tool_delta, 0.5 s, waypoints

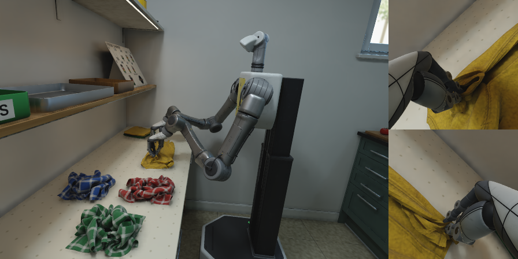R -234 487 1443, -4 100 0, -99 -4 -17, 0, tips 18 45 133, 26 56 136, 4 53 135, -12 52 131. L -189 468 1143, -4 100 0, 98 4 -18, 0, tips 18 -47 133, 27 -57 137, 8 -54 137, -12 -51 131. Base. Camera 1313, 2 26 97, 100 -7 0

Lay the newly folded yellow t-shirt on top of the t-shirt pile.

R500500500500500500531t497479501i498519499m502521500r500524501 L500500500500500500532t496524501i499481499m499480498r500478500 B500500500
